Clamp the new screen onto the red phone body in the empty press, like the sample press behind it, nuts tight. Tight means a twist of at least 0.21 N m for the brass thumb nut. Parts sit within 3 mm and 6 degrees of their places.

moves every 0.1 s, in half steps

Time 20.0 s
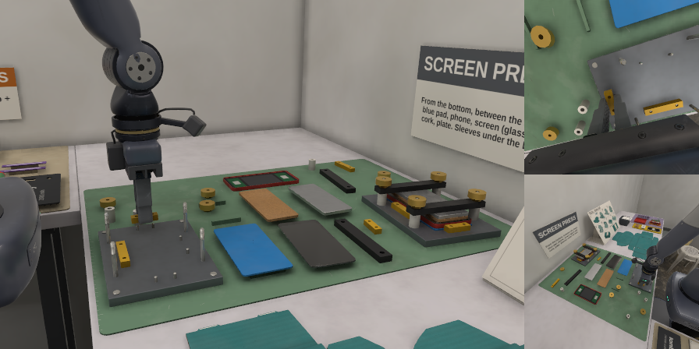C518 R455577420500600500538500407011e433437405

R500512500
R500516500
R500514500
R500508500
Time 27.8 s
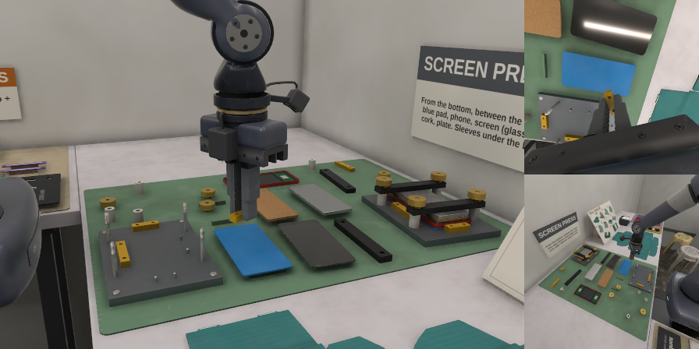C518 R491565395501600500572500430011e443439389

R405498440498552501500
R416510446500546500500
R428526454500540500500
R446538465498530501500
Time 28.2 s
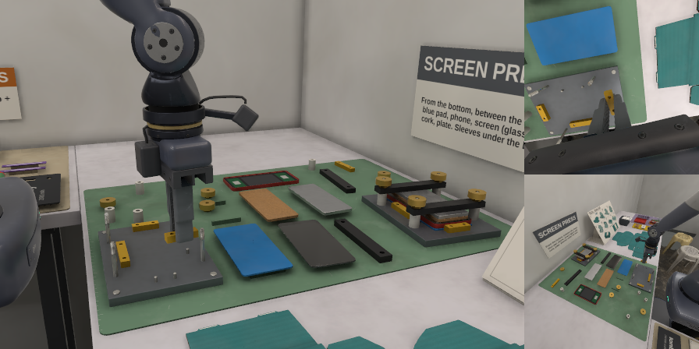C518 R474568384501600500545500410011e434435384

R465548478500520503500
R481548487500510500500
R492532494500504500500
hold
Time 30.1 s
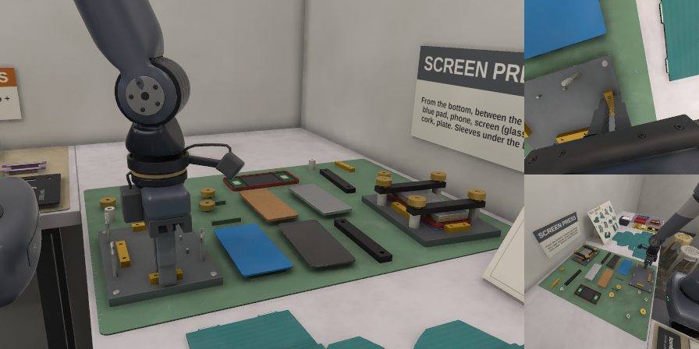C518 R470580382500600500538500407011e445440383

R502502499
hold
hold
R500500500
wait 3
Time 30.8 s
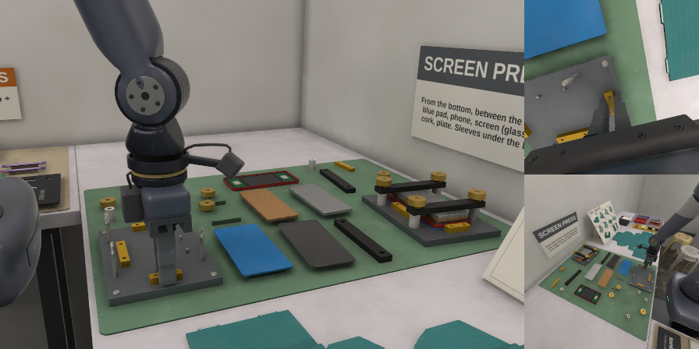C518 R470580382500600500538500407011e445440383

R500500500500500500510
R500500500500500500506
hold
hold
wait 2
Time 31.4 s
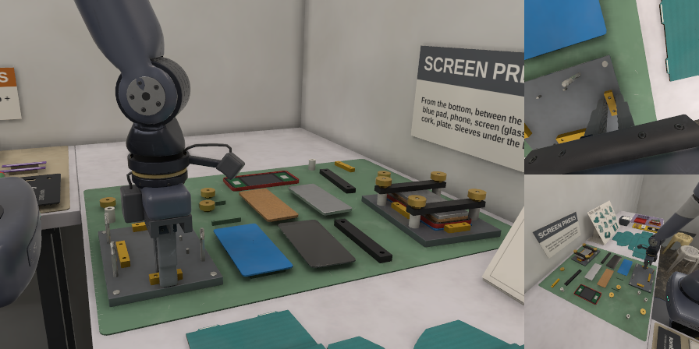C518 R470580382500600500538500408017e446441383

R499472498
R501444502
R510440518500500497500
R524446540502500496540
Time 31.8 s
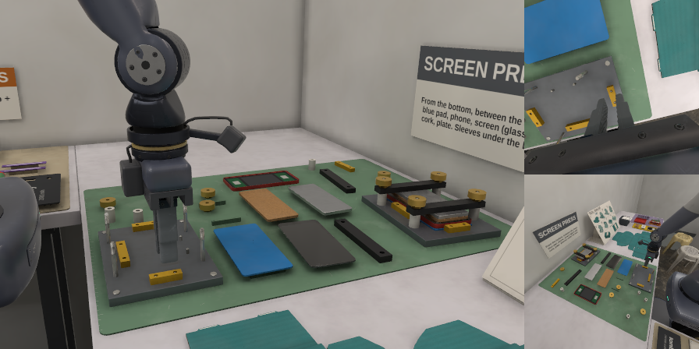C518 R471572383500600500538500407017e436435384

R538464562503500495540
R548480580503498492540
R557492596505498490540
R564498606506500489536
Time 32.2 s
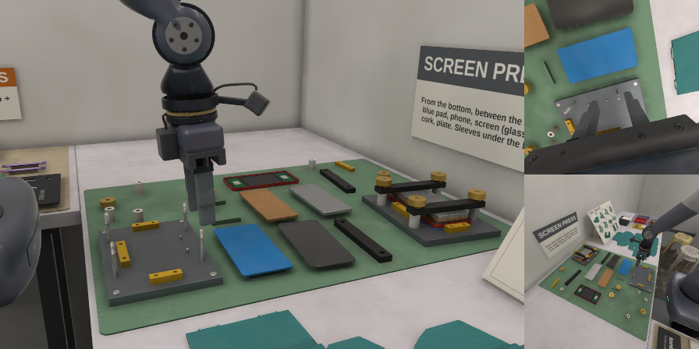C518 R482565401507600502539499408047e434435391

R566504612507500486500
R568508611507498486500
R566510609508498488500
R569510612508498488500
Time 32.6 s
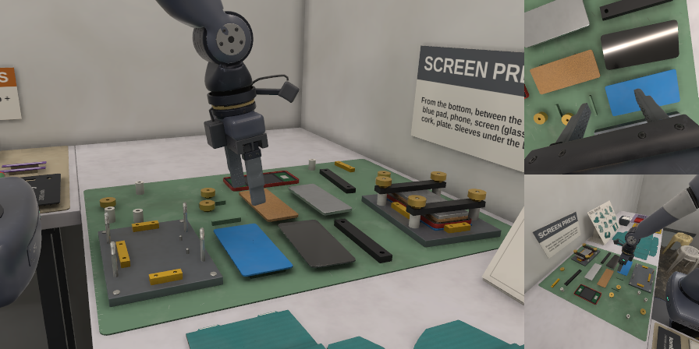C518 R497567425516599506539500408074e442441402

R568508611505498488500
R566508609505500488500
R566508609508500488500
R566508609508498488500
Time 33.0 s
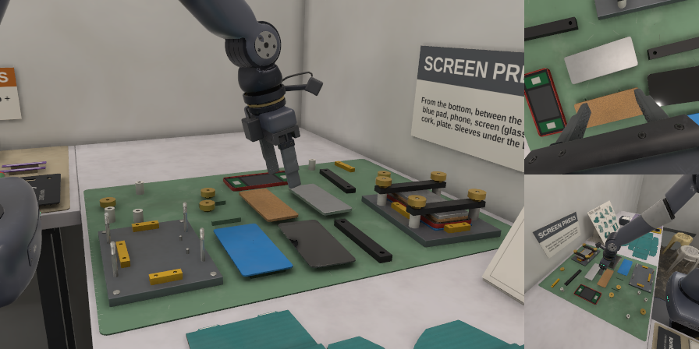C518 R512569450524596510540500408074e449449414

R565508608507498486500
R569508610507498486500
R569508610507498486500
R568508608505498488500
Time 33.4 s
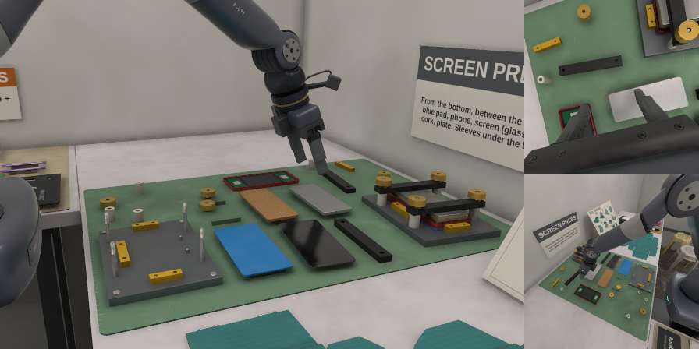C518 R527571475533593515541500409074e456462427

R568506608505498488500
R568508608508500488500
R565508605508500488500
R561506598505498488500
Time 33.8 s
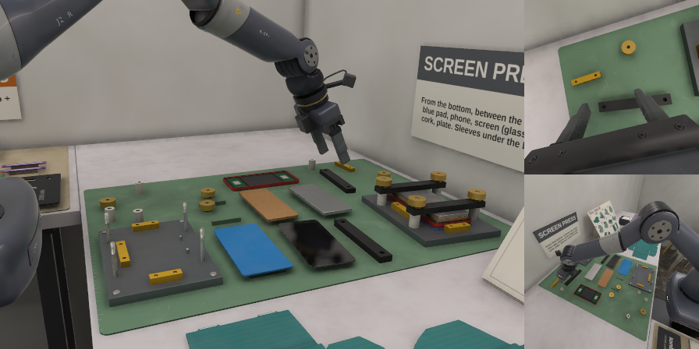C518 R542573499540590518542500409074e461481438

R550504578505498490500
R539504559505498490500
R522500531
hold
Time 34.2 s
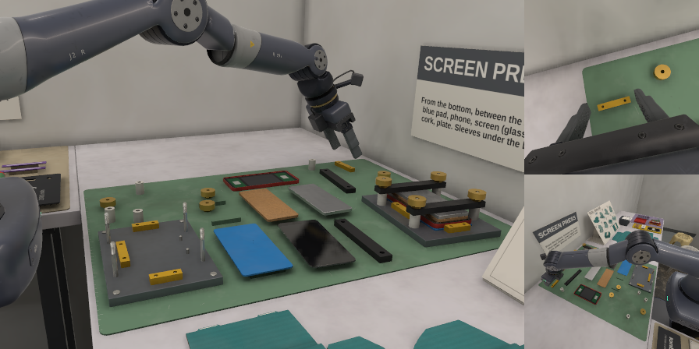C518 R550574513545587521543500410074e464500445

hold
hold
hold
hold
R499498496
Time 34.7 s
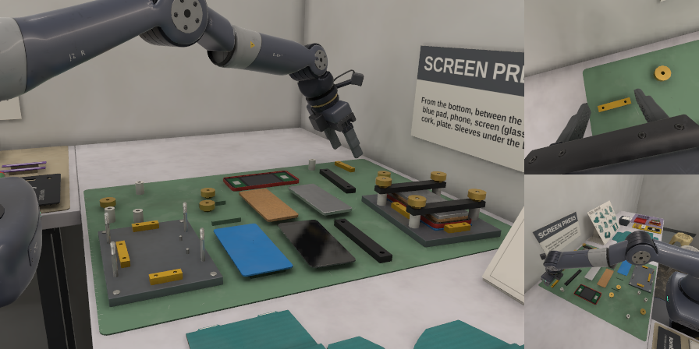C518 R550573513545587521543500410074e464500445

hold
R499496496
R499498496
hold
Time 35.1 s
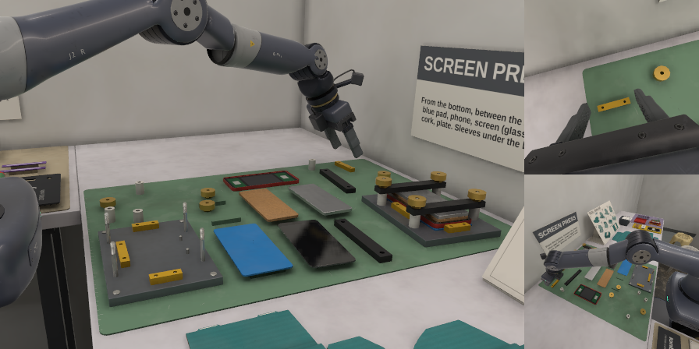C518 R550573512546586521543500410074e464499444

hold
R496516498
R494532500
R496536498
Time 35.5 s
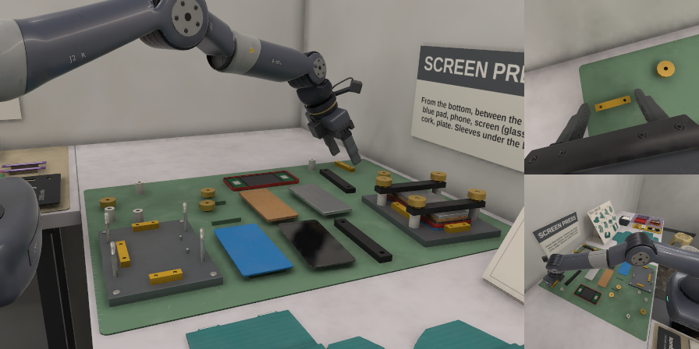C518 R550578513545587521543500410074e464501445

R499526498500498500500
R499516498
R499508498
hold
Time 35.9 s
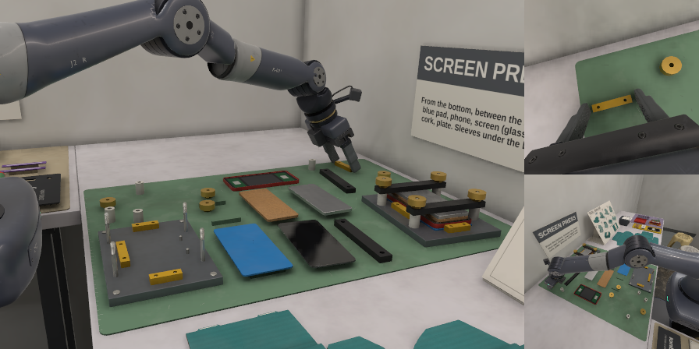C518 R550582513545587521543499410074e464504445

hold
R500496497500500500484
hold
hold
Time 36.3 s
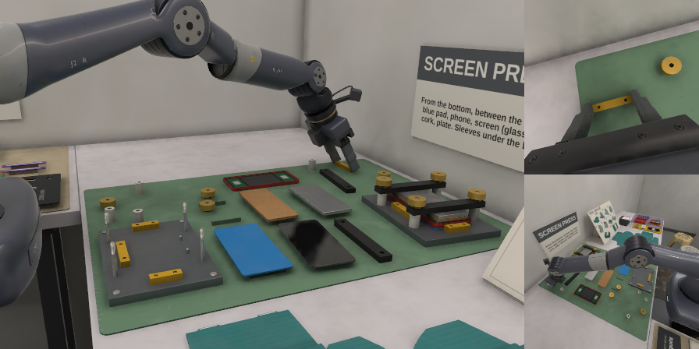C518 R550582513545587521544499410063e464504445

hold
hold
R497498497503500500493
R497498497503500500504
R499500498500500500500
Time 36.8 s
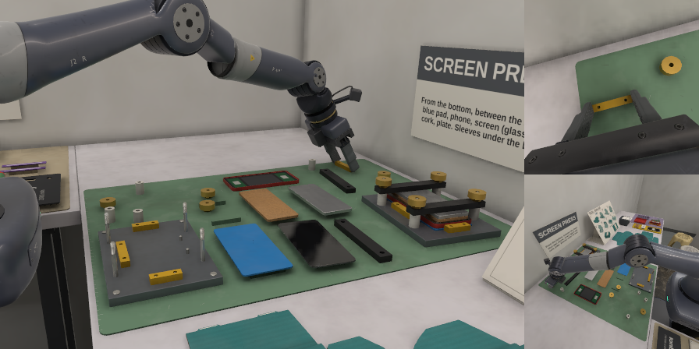C518 R550582513545586522544500410063e464503445

hold
hold
hold
R491474487
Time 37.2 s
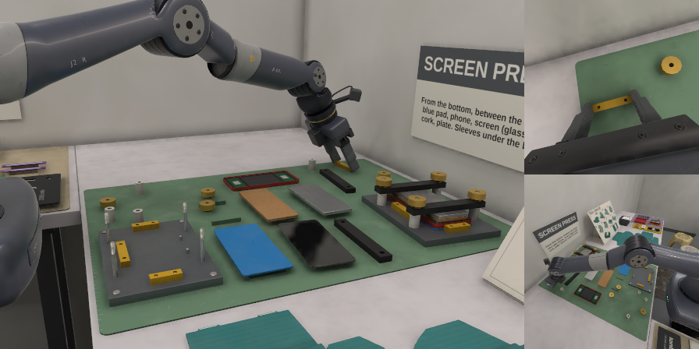C518 R550582513545587522543500410063e464504445

R483452472
R468454448
R452482427
R442498412500502500500
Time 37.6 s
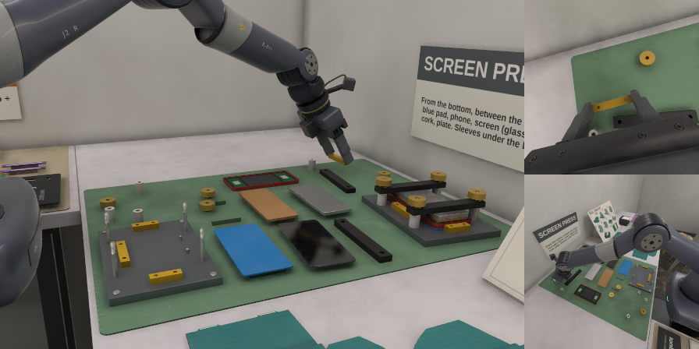C518 R543575502546586522544500410063e461483440

R438512408
R445518418
R460518439
R473520460
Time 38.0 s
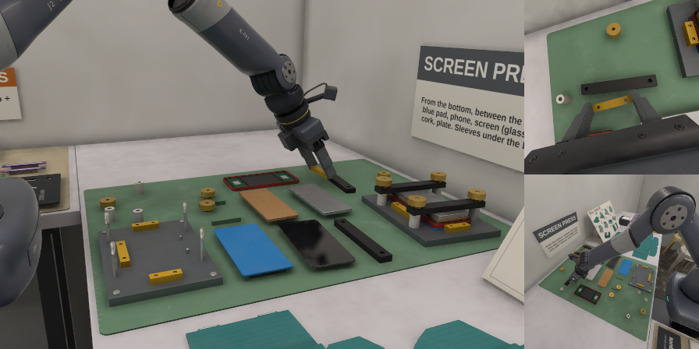C518 R532578486546586522543500410063e457469433

R483520475
R491514484
R496510493
hold
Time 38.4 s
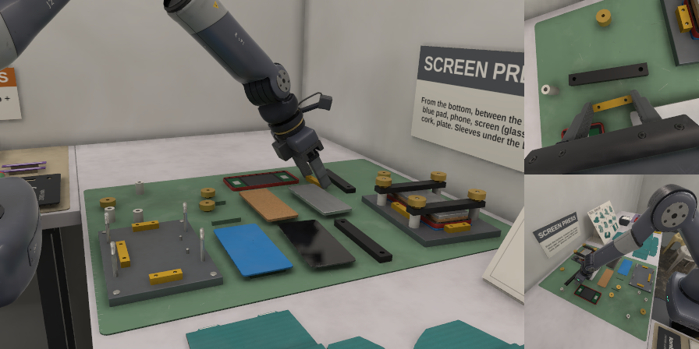C518 R529581482545586522543500410063e458469432

hold
hold
hold
R499498498500500500510
R497498497500500500509
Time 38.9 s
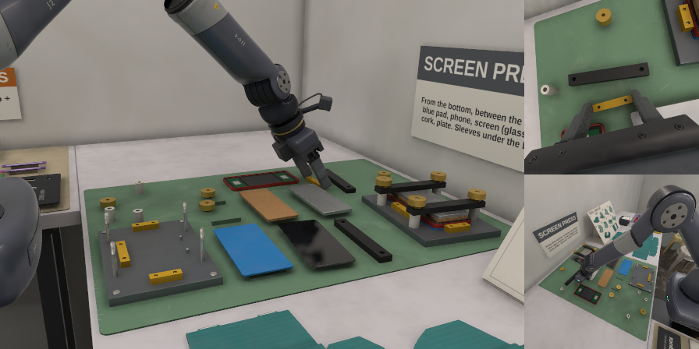C518 R529582483545587521543500410070e458469433

hold
hold
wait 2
R499488498497482505500
R498478501492462512500
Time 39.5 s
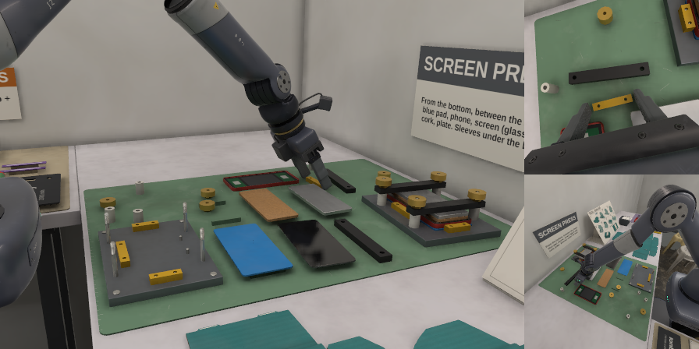C518 R529581483543587523547499412072e458469432

R496476501491452514460
R493484504488442513460
R494488502483430514460
R494492500479420516463
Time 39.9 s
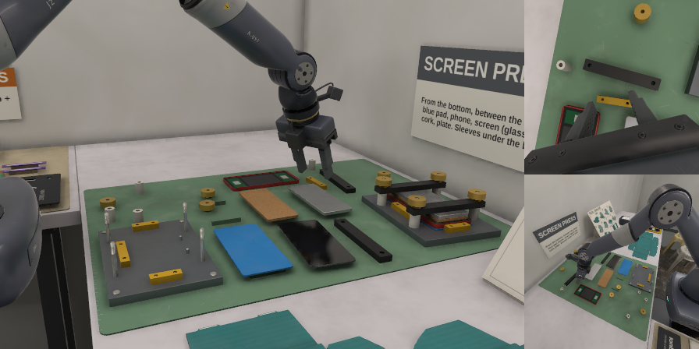C518 R528577484522594528580499440051e461470428

R495492497472408514500
R495492494468402509500
R498492491467404502500
R501492492472414498500
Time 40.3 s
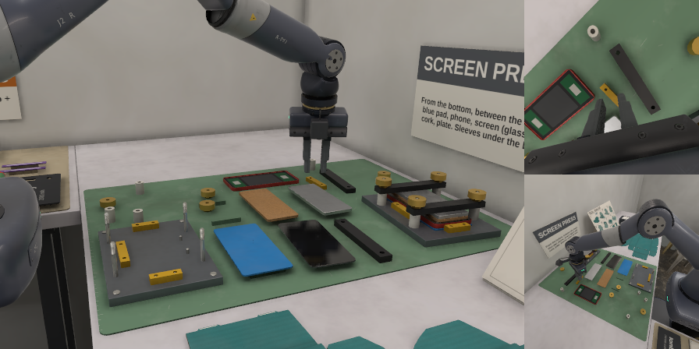C518 R528576483500599512600499508023e466480432

R500492494478432496500
R502494496485456495500
R500496497492480497500
R500498497499494498500
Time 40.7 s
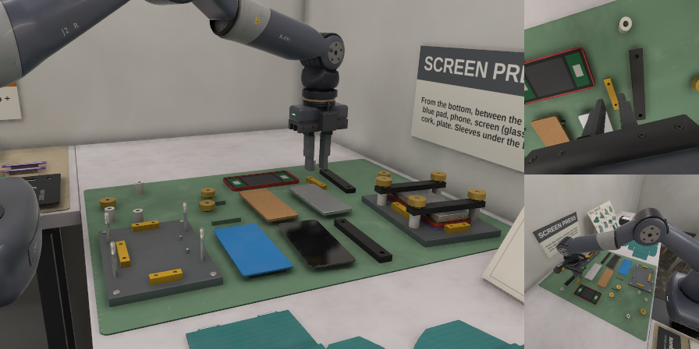C518 R528575482500600499591500542023e466484435

hold
hold
R500514497
R500530497500500500500
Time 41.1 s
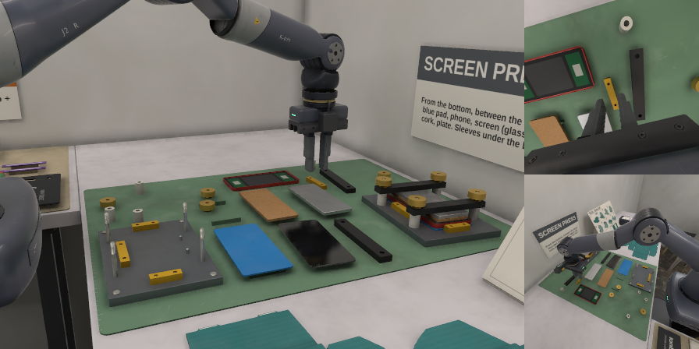C518 R529576482500600500590500543023e466485435

R500536497500498500500
R502528499
R500518497
R499508498
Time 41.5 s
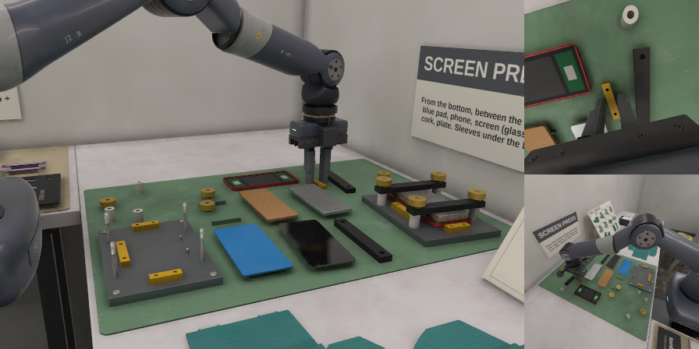C518 R529583482500600500590500544023e467489436

hold
R499498498
R500498497500500500485
hold
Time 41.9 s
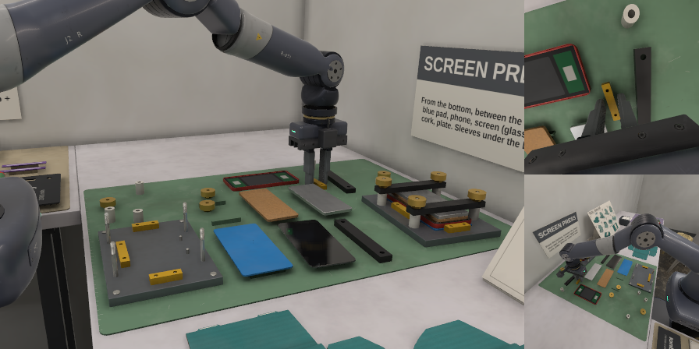C518 R529583482500600500590500544021e467489436

R499498498
hold
hold
R499498498502500499496
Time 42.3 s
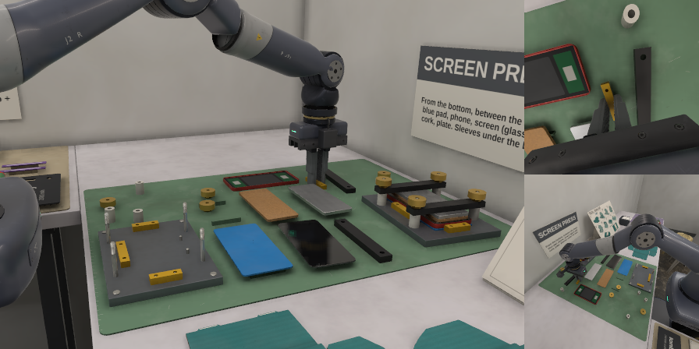C518 R529583482500600500590500544011e467489436

R499498498502500499504
hold
hold
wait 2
R492474488
